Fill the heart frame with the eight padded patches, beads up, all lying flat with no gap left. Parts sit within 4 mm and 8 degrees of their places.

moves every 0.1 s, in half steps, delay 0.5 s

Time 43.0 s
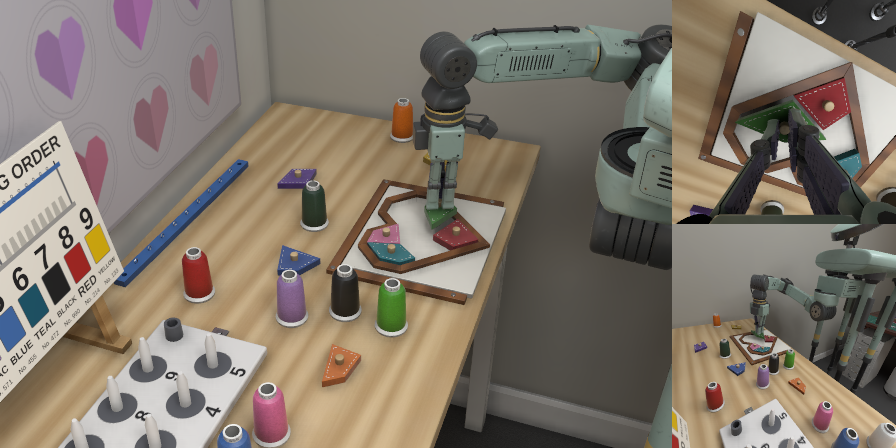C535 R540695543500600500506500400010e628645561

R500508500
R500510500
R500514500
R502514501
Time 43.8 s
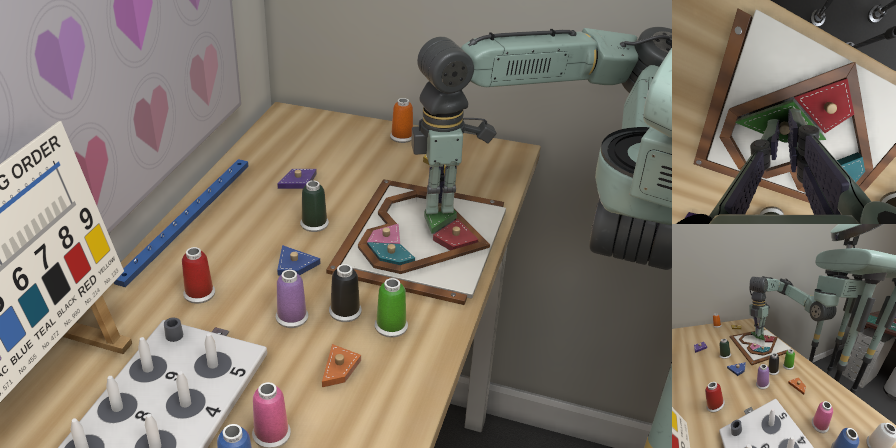C535 R540697543501600499506499400010e628646562

hold
hold
R500500500501500498515
hold
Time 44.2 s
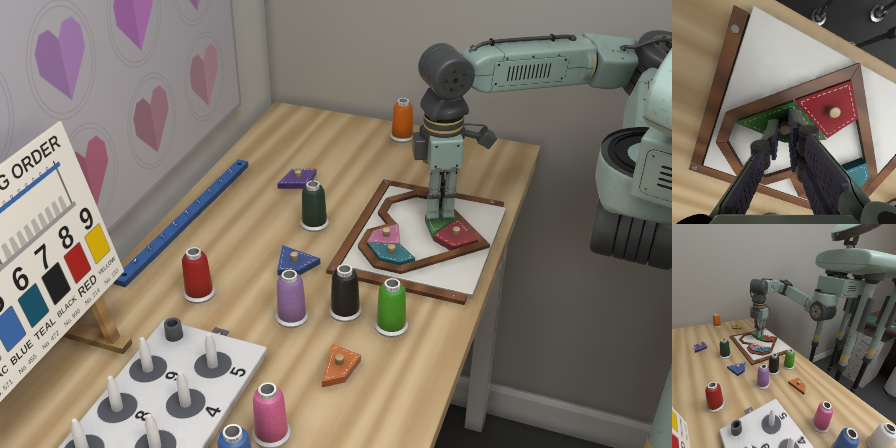C535 R541700543501600499506499400010e628647562

R500500500500500500500
hold
hold
hold
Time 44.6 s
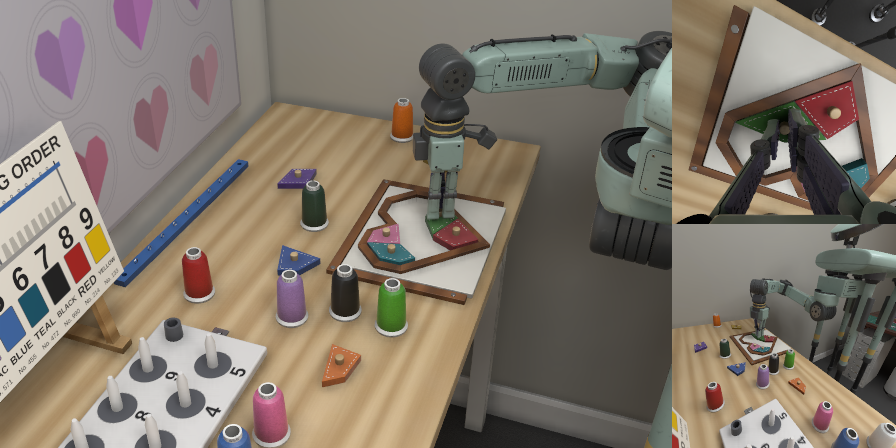C535 R541700543501600499506499400010e628647562

hold
hold
R500490500
R496478498
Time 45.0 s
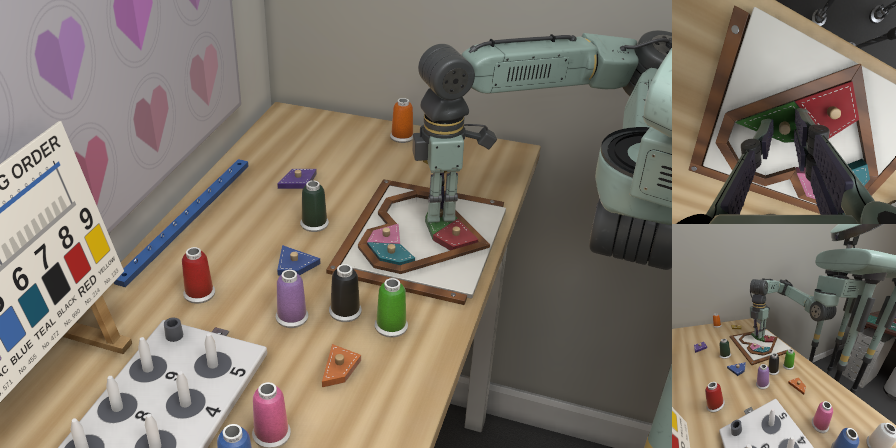C535 R541700543501600500506500400025e628647562

R481470490501506503500
R457470479505516507500e464466504
R430476465510528515500e447458506
R413484454514538525500e436460505
R403490449513544536500e439468504
R397494446510546546500
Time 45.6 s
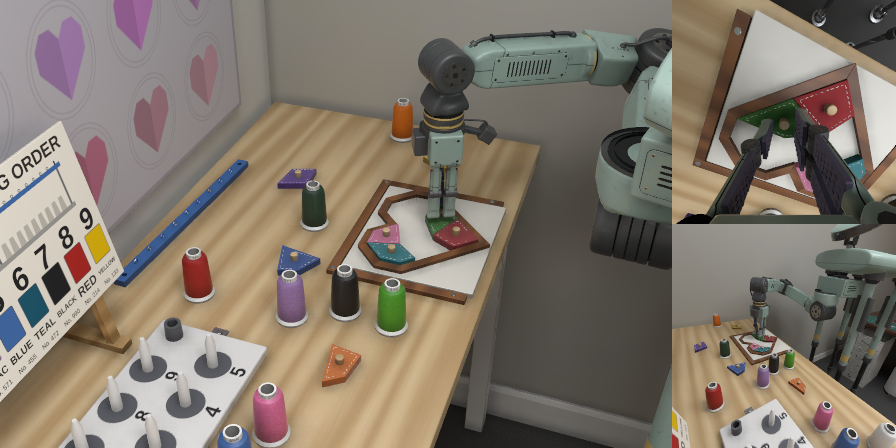C535 R541697543501600500506500400025e628646562

R396498445508546558500
R397502446502544564500
R405500449490540553500
R410500452477538540500e428522507
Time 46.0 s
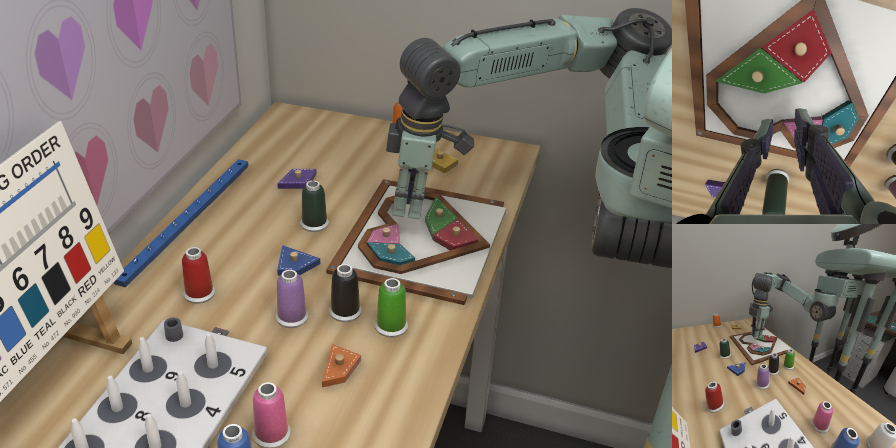C535 R524692535488599509482507402025e617638563

R425500462473536526500e432522505
R442502474473534517500e443520501
R459500483478526511500
R478500491486516506500
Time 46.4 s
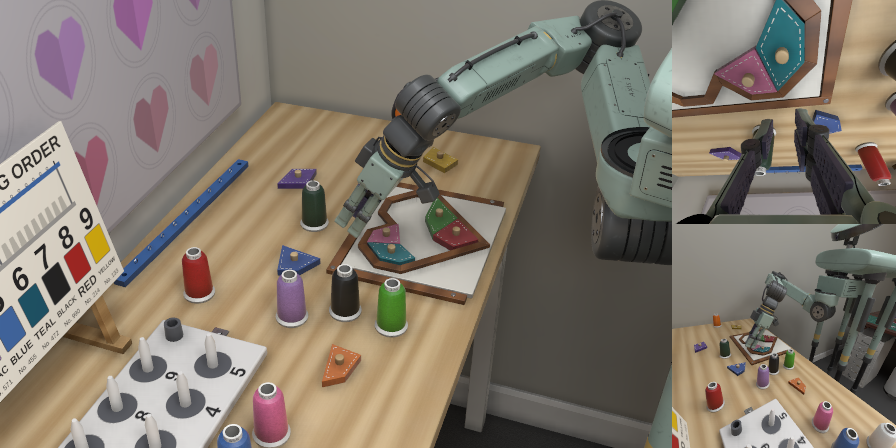C535 R503692524456587522449496414025e604635564

R491500495492508502500
hold
hold
hold
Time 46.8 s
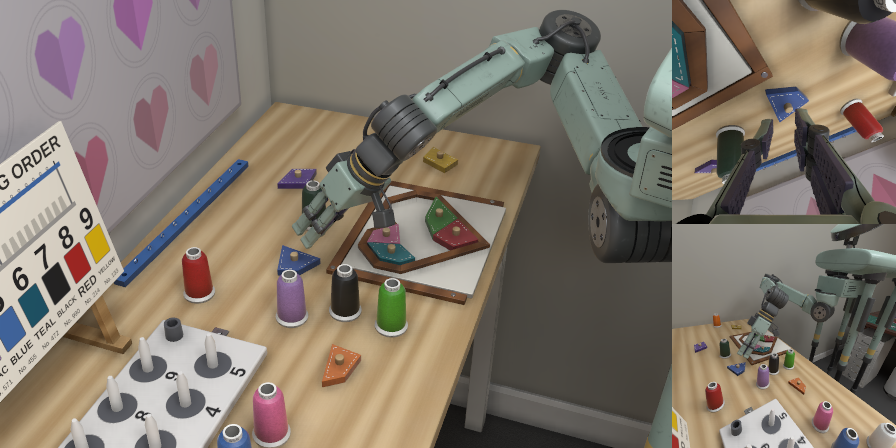C535 R488692516447582519432471433025e589639565

R496502503498500490500
R492506502493500478500
R486512504489500465500
R484516505486500454500
R482518504482500448500
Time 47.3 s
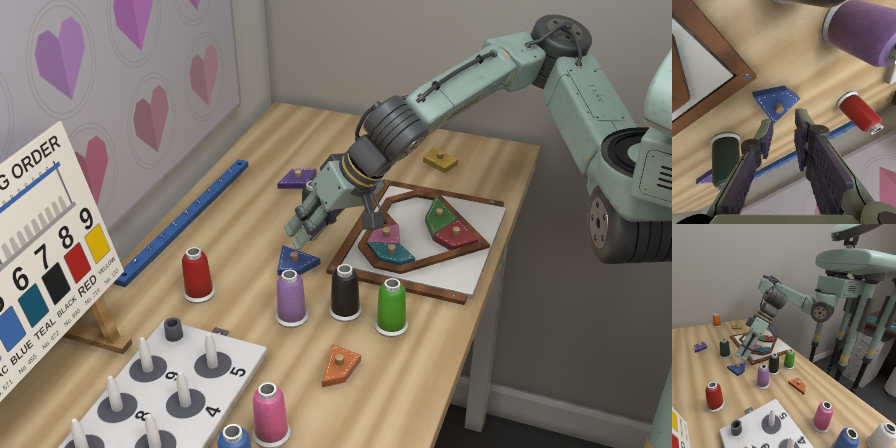C535 R486692516446582518429467438025e586641565

R482520504482500448500
R486522504486500459500e432506475
R492522502492500473500
R496522503496500486500
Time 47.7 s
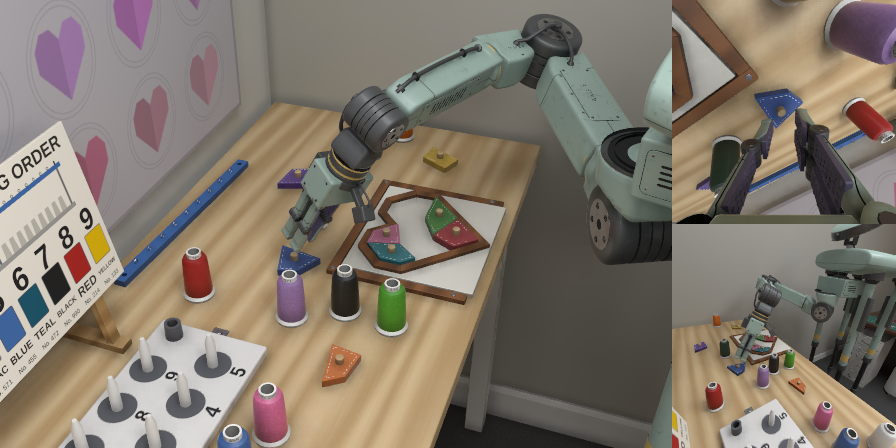C535 R484693516459590514424475440025e580640564

R497522501
R499516502
R500510500502500501475
R500506500
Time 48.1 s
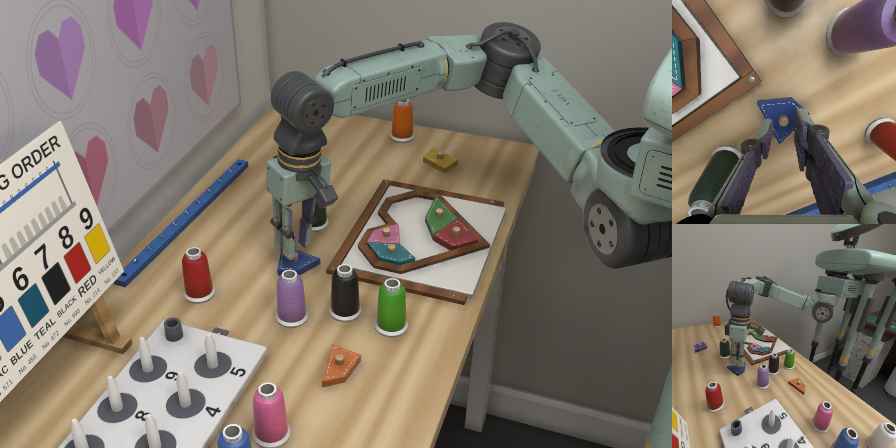C535 R481697517491600503419494441025e564641559

hold
hold
hold
hold
